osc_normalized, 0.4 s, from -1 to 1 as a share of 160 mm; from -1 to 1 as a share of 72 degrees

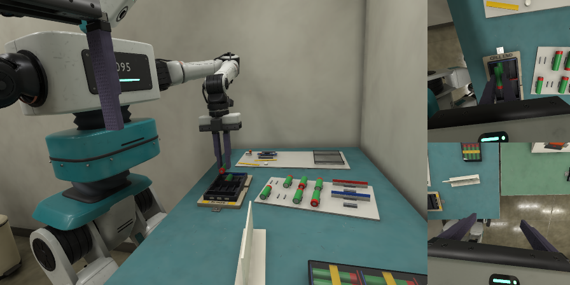R 372 -309 297, 0 0 -100, 0 -100 0, 128. L 294 220 72, 0 0 -100, 99 15 0, 17. Base. Camera 633 -452 329, -47 85 -23, 88 46 -10

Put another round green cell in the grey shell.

[0.000, 0.000, 0.000, 0.000, 0.000, 0.000, -1.00, -0.074, 0.015, -0.083, -0.001, -0.005, 0.011, 0.82, 0.000, 0.000, 0.000]
